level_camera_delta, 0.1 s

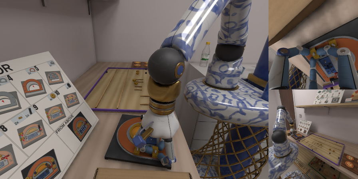R 67 328 280, 1 100 0, -37 0 93, 20, tips 0 -18 132, 17 9 132, -16 8 132. Base. Camera 348, 0 42 91, 100 -1 0

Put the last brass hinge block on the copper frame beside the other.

R500500500500500500497t500500499i496499499m501501499 B500500500
